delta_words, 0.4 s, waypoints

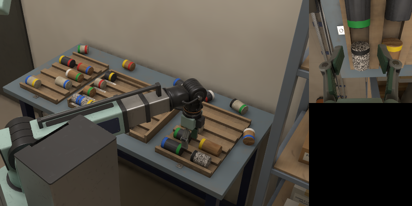R 143 1006 1116, 0 100 0, 57 0 82, 60. Base. Camera 1082, 1 60 80, 100 -1 0

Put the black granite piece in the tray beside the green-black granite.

R right 44 down 14 near 33 tipaway 0 B500500500
